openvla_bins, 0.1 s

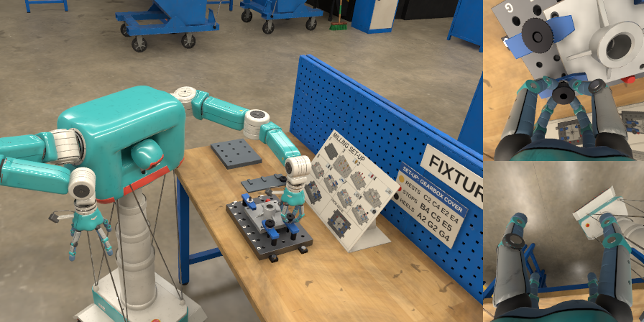R -445 241 1290, -7 84 53, 48 -44 76, 126, tips 0 -73 123, 72 0 123, 0 72 123, -72 0 123. L 173 199 1555, -7 85 52, -76 -39 53, 27, tips 0 20 123, 20 0 123, 0 -20 123, -21 0 123. Base. Camera 1079, 6 -85 -53

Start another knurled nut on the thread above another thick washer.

128 128 128 128 128 128 255 128 128 128 128 128 128 128 128 128 128 128 128 128 128 128 128 128 128 25 128 128 128 128 128 128 128 128 128 128 128 128 128 128 128
